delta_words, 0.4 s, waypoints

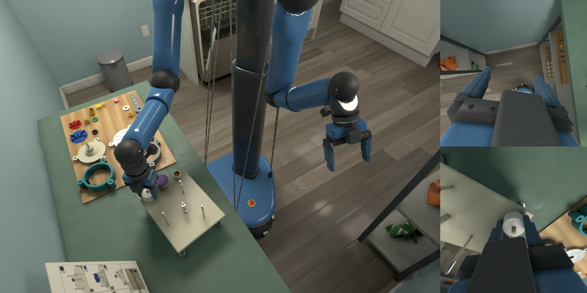R -278 826 476, 0 100 0, -98 0 18, 42. L 344 663 474, 21 88 -42, -97 15 -19, 94. Base. Camera 930, -3 78 63, 100 4 0

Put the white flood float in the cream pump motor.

R down 1 tipaway 0 open 15 L right 0 B500500500
